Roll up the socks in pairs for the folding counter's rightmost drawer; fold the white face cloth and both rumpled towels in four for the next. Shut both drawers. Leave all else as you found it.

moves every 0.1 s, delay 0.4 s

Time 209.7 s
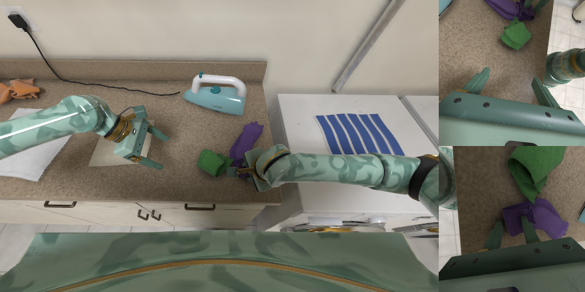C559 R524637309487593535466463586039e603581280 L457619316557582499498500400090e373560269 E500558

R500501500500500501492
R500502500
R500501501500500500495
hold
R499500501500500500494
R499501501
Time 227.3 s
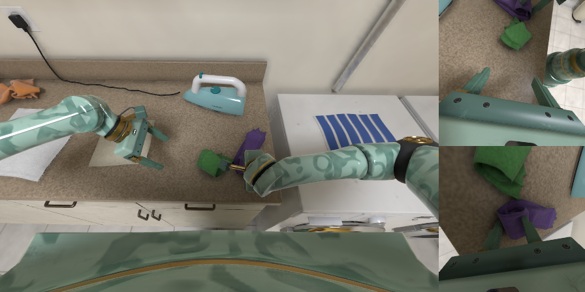C559 R523636312498587550497450587042e596577288 L457619316557582499498500400090e373561268 E500558

R500501500500500500495
R500501501
R500501501500500500496
hold
R500501500500500500495
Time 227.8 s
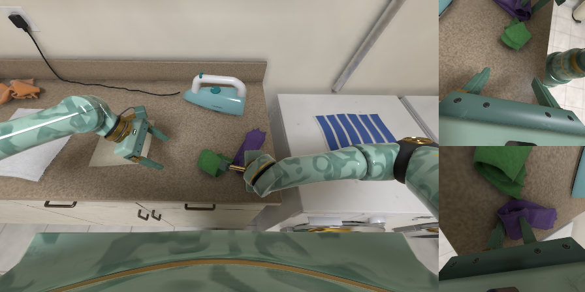C559 R523637313498587550497450587027e596578288 L457619316557582499498500400090e373561269 E500558

hold
R500501500500500500496
R500501501
R500502501500500500494
hold
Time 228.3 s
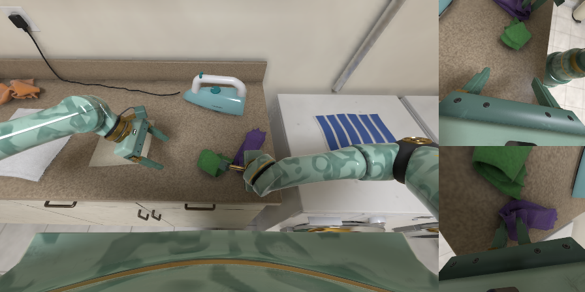C559 R523637313498587550497450587018e596578288 L457619316557582499498500400090e373561269 E500558

R500501499500500500494
R500501499500500500494
hold
hold
hold
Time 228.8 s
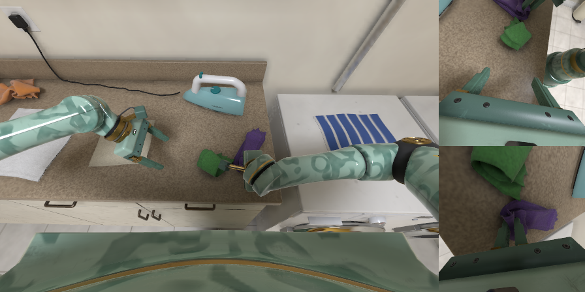C559 R523638314498587550497450587009e596578288 L457619316557582499498500400090e373561269 E500558

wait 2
R500500498496501500500
R500498497493502500500
R500495496489503500500
R500493494486503500500
R499491493484504500500
R499489493483504501500
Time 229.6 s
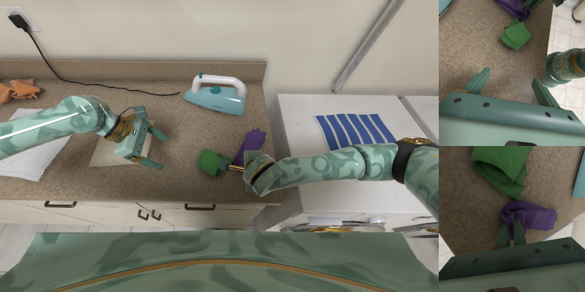C559 R523637313498588548497452588009e595577289 L457619316557582499498500400090e373561269 E500558

R499489493482504501500
R500490495482504500500
R500492498483505501500
R501495501483506501500
R502496504483506502500
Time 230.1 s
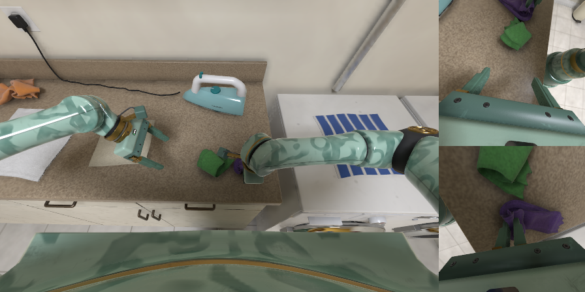C559 R523633310500597523503477597008e595572293 L457619316557582499498500400090e373561269 E500558

R502497506483506502500
R502497508483506503500
R502498508483506503500
R502498508483506503500
R503499508483506503500
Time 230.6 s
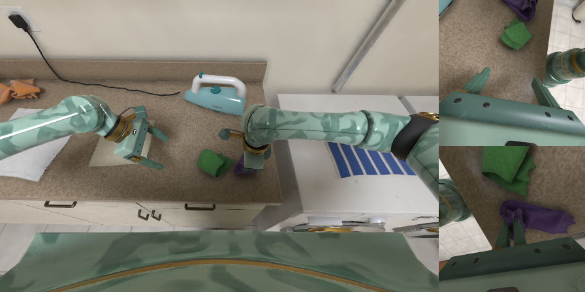C559 R523630310498600492513508599008e594567296 L457619316557582499498500400090e373561269 E500558

R503500508484507504500
R503502508484507504500
R503504508484507504500
R503505508485507505500
R503506508486507505500
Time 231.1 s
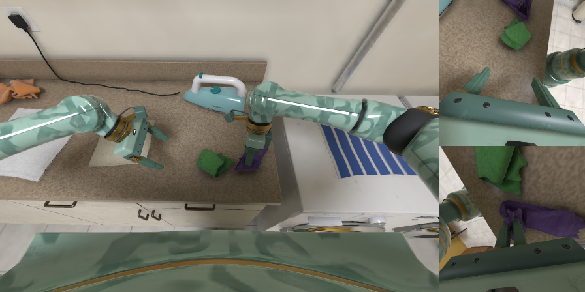C559 R525629314490592463522538590008e590566298 L457619316557582499498500400090e373561269 E500558

R504507507487506504500
R503508506488505504500
R502508505491503503500
R502507503494502502500
R501505501496501501500
